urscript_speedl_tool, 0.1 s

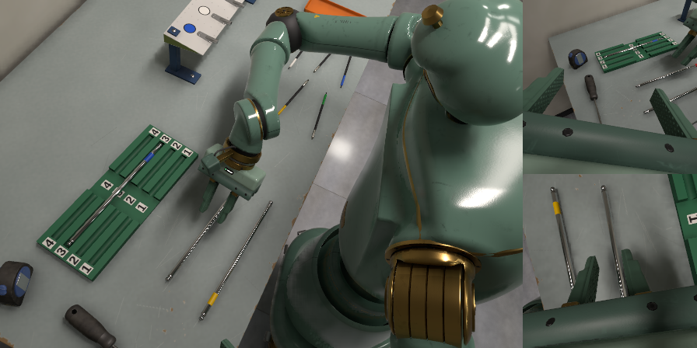R 17 779 344, -29 83 -48, -85 0 52, 30. L -3 631 46, -61 36 70, 79 32 52, 110. Camera 856, 12 87 48, 99 -14 0

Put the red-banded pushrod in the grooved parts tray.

speedl(in_tool([-0.025, 0.012, 0.051, 0.00, 0.00, 0.00]), a=5) # right
rq_move(185) # right
speedl(in_tool([0.000, 0.000, 0.000, 0.00, 0.00, 0.00]), a=5) # left
rq_move(0) # left
